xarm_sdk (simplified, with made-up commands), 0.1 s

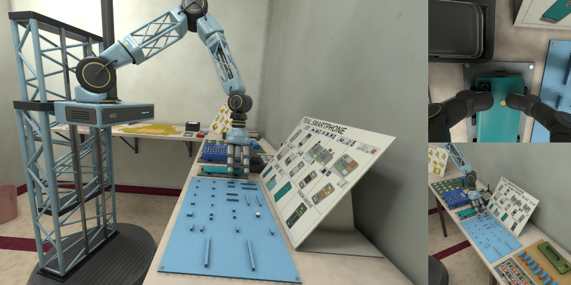R 629 126 21, 3 -11 -99, 23 -97 11, 15, tips 0 -20 157, 30 125 157, 0 18 160, -30 124 157. Camera 740 -684 314, -25 94 -22, 96 27 6
arm.set_servo_cartesian([629.5, 125.7, 20.6, 173.5, -0.2, 13.3])
arm.set_gripper_position(85)
arm.move_thumb(0.0, -20.3, 157.2)
arm.move_index(30.3, 124.8, 156.7)
arm.move_middle(0.0, 18.3, 160.0)
arm.move_ring(-30.3, 124.4, 157.1)

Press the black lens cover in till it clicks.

arm.set_servo_cartesian([629.1, 124.7, 11.5, 173.1, -0.4, 13.2])
arm.set_gripper_position(87)
arm.move_thumb(0.0, -21.1, 158.1)
arm.move_index(30.3, 124.9, 156.6)
arm.move_middle(0.0, 18.4, 159.9)
arm.move_ring(-30.3, 124.3, 157.2)
